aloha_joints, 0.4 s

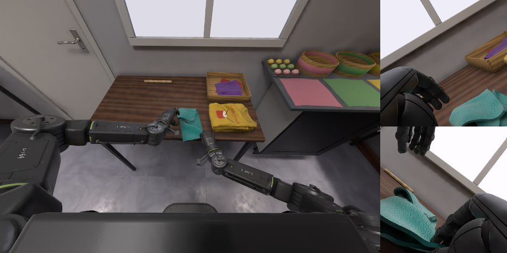R joints 18 35 -67 104 -54 -47 98, 493 -62 790, 64 20 -74, 73 13 67, 1, tips 11 26 106, 18 39 104, 3 39 106, -11 38 102, -23 40 92. L joints 72 41 -108 112 -12 -56 115, 546 69 874, 44 -28 -85, -88 7 -48, 40, tips 13 -13 104, 18 -66 106, 3 -66 105, -11 -66 102, -23 -67 92. Torso joints 723. Base. Head 0 54. Camera 126 0 1384, 59 0 -81, 0 -100 0
[1.253, 0.719, -1.893, 1.954, -0.206, -0.981, 2.004, 0.50, 0.013, -0.013, 0.104, 0.018, -0.066, 0.106, 0.003, -0.066, 0.105, -0.011, -0.066, 0.102, -0.023, -0.067, 0.092, 0.316, 0.607, -1.162, 1.811, -0.942, -0.823, 1.702, 0.01, 0.011, 0.026, 0.106, 0.018, 0.039, 0.104, 0.003, 0.039, 0.106, -0.011, 0.038, 0.102, -0.023, 0.040, 0.092, 0.723, 0.000, 0.000, 0.000, 0.002, 0.941]

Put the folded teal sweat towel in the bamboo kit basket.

[1.033, 0.669, -1.971, 2.027, -0.629, -1.261, 2.042, 0.51, 0.013, -0.012, 0.105, 0.018, -0.066, 0.106, 0.003, -0.066, 0.105, -0.011, -0.066, 0.102, -0.023, -0.067, 0.092, 0.317, 0.608, -1.162, 1.813, -0.936, -0.822, 1.699, 0.00, 0.013, 0.044, 0.100, 0.017, 0.032, 0.101, 0.004, 0.036, 0.104, -0.011, 0.038, 0.102, -0.023, 0.040, 0.092, 0.723, 0.000, 0.000, 0.000, 0.004, 0.940]
